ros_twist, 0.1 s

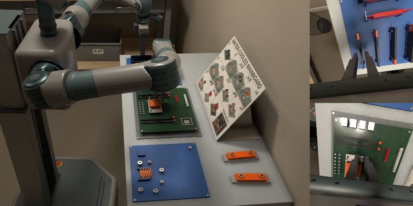R 491 44 902, 0 0 -100, 99 11 0, 19. L 403 425 922, 0 0 -100, 10 -99 0, 23. Base. Camera 444 -1229 1863, 2 79 -61, 100 0 4

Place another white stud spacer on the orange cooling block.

right_twist: {linear: {x: 0.006, y: -0.001, z: 0.139}, angular: {x: 0.00, y: 0.00, z: 0.00}}
right_gripper: {position: 0.019}
left_twist: {linear: {x: 0.000, y: 0.000, z: 0.000}, angular: {x: 0.00, y: 0.00, z: 0.00}}
left_gripper: {position: 0.023}
cmd_vel: {linear: {x: 0.000, y: 0.000}, angular: {z: 0.00}}
